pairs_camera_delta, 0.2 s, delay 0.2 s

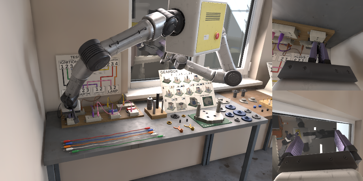R 160 -289 1436, -73 -63 26, 12 -49 -86, 94. L -366 135 1221, -20 61 77, -94 9 -32, 9. Base. Camera 1411, 3 -94 -35

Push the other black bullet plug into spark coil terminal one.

R: position x=+0 y=+0 z=+0 | L: position x=-7 y=+4 z=+24 rotation rx=+0.8 ry=-0.2 rz=+0.1 grip=-9 | base forward=+0 left=+0 turn_left=+0.0
